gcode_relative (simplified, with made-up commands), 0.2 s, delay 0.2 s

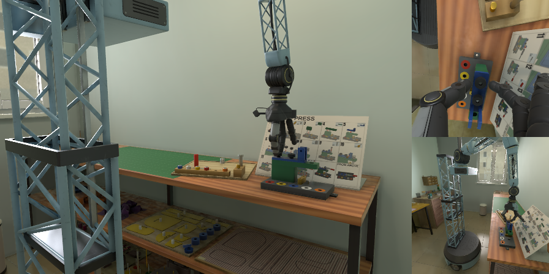R 625 -233 146, 0 0 -100, 99 17 0, 36, tips 0 -31 175, 30 120 161, 0 29 178, -30 124 157. Base. Camera -396 -732 332, 76 64 -12, 65 -76 -1

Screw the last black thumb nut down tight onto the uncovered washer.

G91 G1 X1.7 Y-20.1 Z7.0 A-0.1 B-0.1 C3.6 S36.8
M100 (index) 0.0 -1.4 1.2
